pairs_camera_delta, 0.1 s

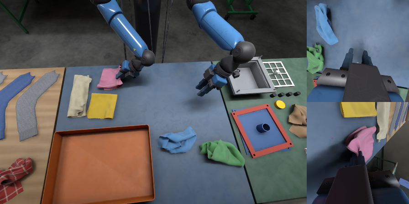R -195 -142 776, -74 28 61, -67 -27 -69, 5. L 221 -55 648, -40 52 76, 0 -82 57, 30. Base. Camera 704, 6 -39 -92

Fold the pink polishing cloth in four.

R: position x=+3 y=+2 z=+3 grip=-5 | L: position x=+0 y=+0 z=+0
